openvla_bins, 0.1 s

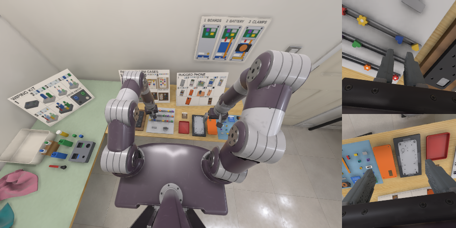R 264 46 729, 0 48 87, -100 -5 3, 94. L -151 12 960, 0 48 88, -98 18 -10, 23. Base. Camera 1710, 0 -48 -88

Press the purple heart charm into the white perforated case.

128 128 128 128 128 128 255 145 127 130 127 123 120 61 128 128 128
